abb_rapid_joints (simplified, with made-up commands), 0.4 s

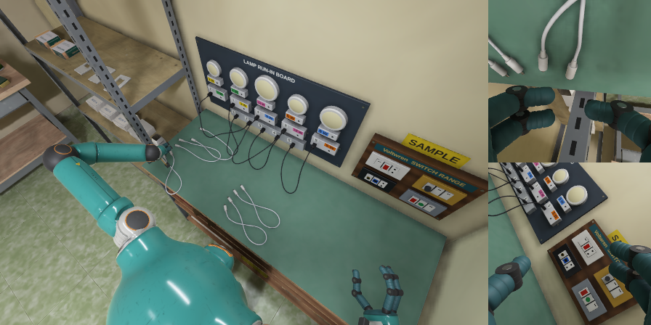R joints 50 130 -87 131 68 66 44, 381 -367 259, 80 60 7, 27 -46 85, 79, tips 0 -48 146, 12 47 147, -12 48 147. L joints 81 117 -98 121 45 -54 39, 372 616 61, 31 52 -80, -95 25 -20, 26, tips 0 22 130, 12 -21 130, -12 -20 130. Torso joints 434. Base. Camera 104 -205 1024, 40 39 -83, 61 -79 -7
T_ROB_R: MoveAbsJ [49.9,130.3,-86.8,131.2,67.9,65.6,44.1], v10, fine, tool0;
T_ROB_R: g_MoveTo 78.9;
T_ROB_R: Set_thumb [0.0,-48.4,145.8];
T_ROB_R: Set_index [11.5,47.5,146.8];
T_ROB_R: Set_middle [-11.5,47.8,146.5];
T_ROB_L: MoveAbsJ [80.6,116.9,-97.5,120.8,45.1,-53.7,39.1], v10, fine, tool0;
T_ROB_L: g_MoveTo 25.6;
T_ROB_L: Set_thumb [0.0,22.0,129.6];
T_ROB_L: Set_index [11.5,-20.8,130.3];
T_ROB_L: Set_middle [-11.5,-20.5,130.3];
Set_torso [434.3];
Set_base [0.0,0.0,0.0];

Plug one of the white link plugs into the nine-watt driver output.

T_ROB_R: g_MoveTo 79.5;
T_ROB_R: Set_thumb [0.0,-48.2,145.7];
T_ROB_R: Set_index [11.5,47.6,146.5];
T_ROB_R: Set_middle [-11.5,47.4,146.4];
T_ROB_L: MoveAbsJ [79.0,113.7,-98.6,116.6,43.5,-51.2,40.6], v80, fine, tool0;
T_ROB_L: g_MoveTo 20.1;
T_ROB_L: Set_thumb [0.0,18.9,128.6];
T_ROB_L: Set_index [11.5,-18.8,130.3];
T_ROB_L: Set_middle [-11.5,-18.0,129.8];
Set_base [0.1,0.0,0.0];
